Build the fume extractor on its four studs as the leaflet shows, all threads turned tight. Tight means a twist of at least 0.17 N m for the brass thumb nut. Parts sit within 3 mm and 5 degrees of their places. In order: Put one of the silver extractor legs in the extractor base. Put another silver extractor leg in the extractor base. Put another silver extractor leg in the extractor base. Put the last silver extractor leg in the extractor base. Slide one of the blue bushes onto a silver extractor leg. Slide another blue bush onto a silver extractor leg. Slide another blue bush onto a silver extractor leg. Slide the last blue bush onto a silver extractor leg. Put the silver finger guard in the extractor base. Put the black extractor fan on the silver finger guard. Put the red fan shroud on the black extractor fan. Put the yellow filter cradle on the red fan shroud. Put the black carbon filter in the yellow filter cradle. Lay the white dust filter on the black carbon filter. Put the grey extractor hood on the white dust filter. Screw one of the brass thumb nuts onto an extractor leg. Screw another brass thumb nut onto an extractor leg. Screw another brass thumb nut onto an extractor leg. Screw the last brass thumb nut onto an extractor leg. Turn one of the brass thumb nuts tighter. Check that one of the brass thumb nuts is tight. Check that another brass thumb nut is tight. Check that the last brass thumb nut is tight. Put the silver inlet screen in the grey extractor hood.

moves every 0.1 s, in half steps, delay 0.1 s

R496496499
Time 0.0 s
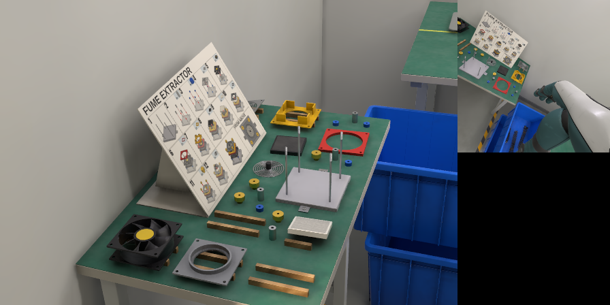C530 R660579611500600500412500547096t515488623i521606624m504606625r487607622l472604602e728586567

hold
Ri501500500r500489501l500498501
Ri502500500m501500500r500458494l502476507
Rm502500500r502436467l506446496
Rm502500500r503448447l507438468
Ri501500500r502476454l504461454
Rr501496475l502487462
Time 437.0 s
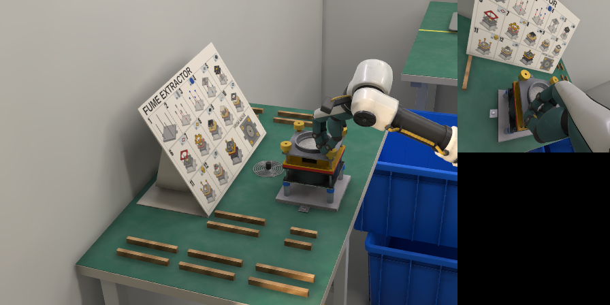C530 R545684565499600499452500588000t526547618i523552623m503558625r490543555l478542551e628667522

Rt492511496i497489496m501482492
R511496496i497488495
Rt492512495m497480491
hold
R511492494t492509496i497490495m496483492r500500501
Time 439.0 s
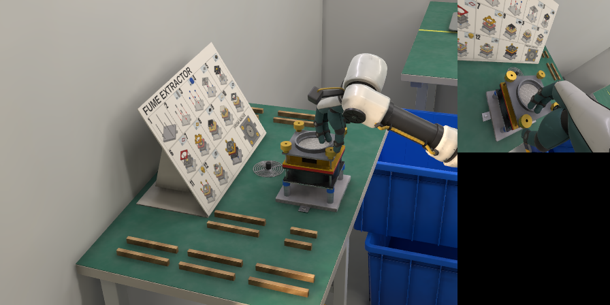C530 R547679565500600500463500593034t515522624i524571626m506571625r490540566l479539559e624666521

hold
R494480513500486500500t500499500i500501500m500501500
R487466531500470500500
R480468548500456500500
R475480555500446500500
R474488557500442502500
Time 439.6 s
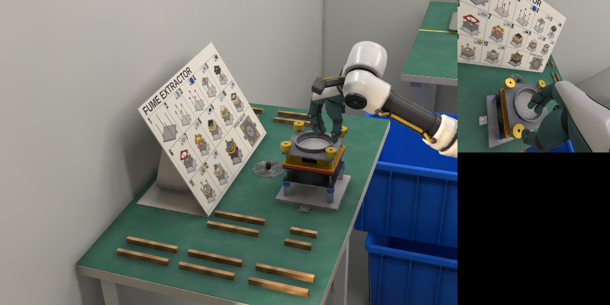C530 R544675572501600500443501582036t515521624i524572626m506572625r490540566l479539559e625664535

R473492555500442502500
R473500555500442502500
R473504554500442502500
R475508553500442500500
R475512553500442500500
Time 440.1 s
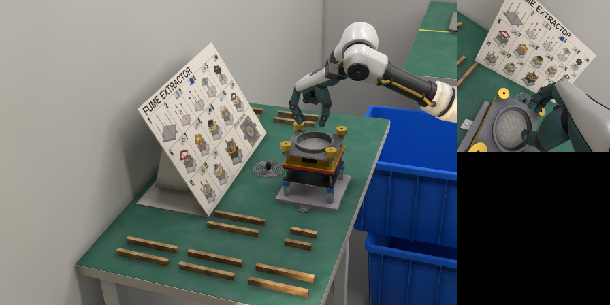C530 R537675587501600500410501543036t515521624i524572626m506572625r490540566l479539559e629656559

R477516553498446502500
R480516548498452502500
R489510530500470502500
R497502509500488502500
hold
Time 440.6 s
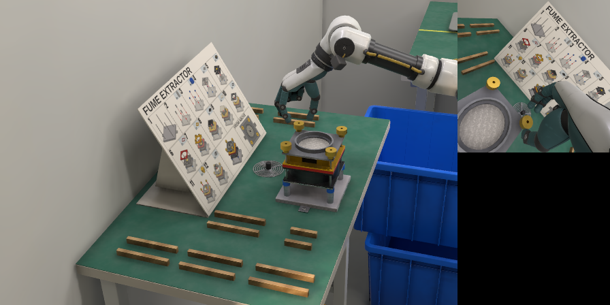C530 R532679599500600500400501505036t515521624i524572626m506572625r490540566l479539559e627648568

hold
hold
R502508500
R504518499
R504522499
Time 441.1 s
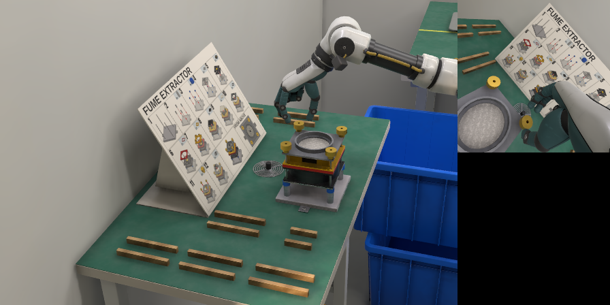C530 R532681599500600500400500505036t515521624i524572626m506572625r490540566l479539559e628649568

R502516498
hold
hold
hold
Rt501504500i500498500m500498500
Rt501511498i499494499m500495499r500500498l500500499
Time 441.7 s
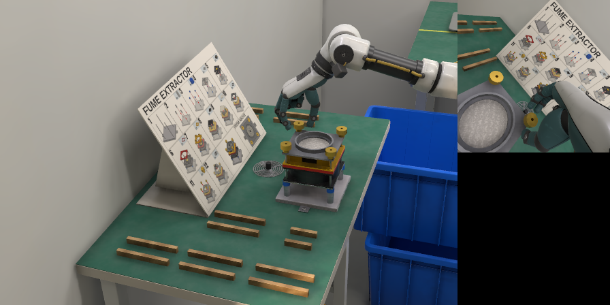C530 R532684599500600500400500505036t515521624i524572626m506572625r490540566l479539559e628649567

Rt500505500i500494500m500495500r500500501l500500501
Rt500503500i500495500m500495500r500500501
Rt500496501i500496500m500496500r500500501
Ri500495500m500495500
Ri500495500m500495500
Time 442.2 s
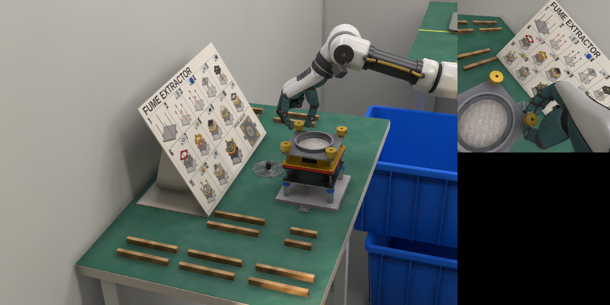C530 R532684599500600500400500505024t515525624i524564625m506565625r490540566l478539560e628649567

Ri500495500m500495500
Ri500495500m500501500
R504498497t500508499i499497499m500497499l501500499
Rt501518495i499493497m499493496r500500497l501500497
Rt502527491i498488495m499487494
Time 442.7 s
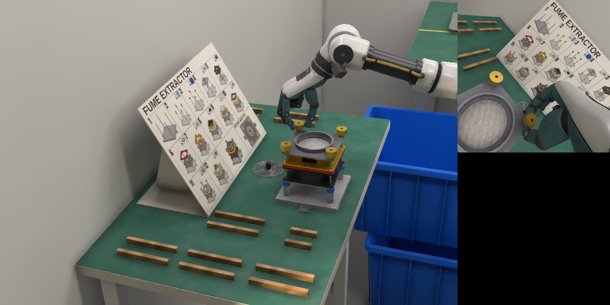C530 R532684599500600500400500505018t515528624i524560625m506562625r490540566l479539559e628650567

Rr500500497
Rt501517495i498491497m500490496r500500497l501500497
Rt501519494i497491496m500489495r500500497
Rt501522493i497489496m500487495r500500497
R502496500500520500500t502525491i497488495m500486494r500500497l500500498
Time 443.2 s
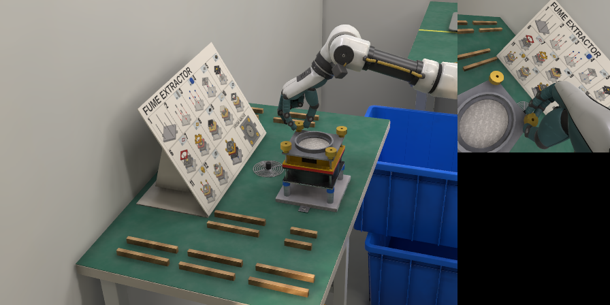C530 R532684598500600500400500505015t516530624i523559625m506562625r490540561l480539555e628650567

R502496500500560500500l500500498
R502494500502572500500r500501497l500500498
R502494500502546500500l500501498
hold
Ri499490496m498484492r499501499
